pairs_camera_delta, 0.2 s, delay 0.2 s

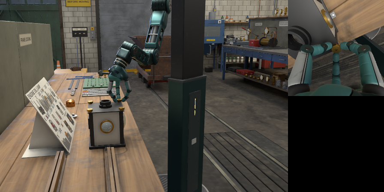R -119 13 1375, 2 97 24, 75 -17 64, 25, tips 0 -21 151, 18 10 150, -18 10 151. Base. Camera 517, -1 -97 -23

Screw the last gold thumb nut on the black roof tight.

position x=-1 y=+0 z=+0 rotation rx=-0.8 ry=-10.7 rz=-2.3 grip=+3 thumb thumb_x=+0 thumb_y=-2 thumb_z=+1 index index_x=+1 index_y=+1 index_z=+1 middle middle_x=-1 middle_y=+1 middle_z=+1 | base forward=+0 left=+0 turn_left=+0.0
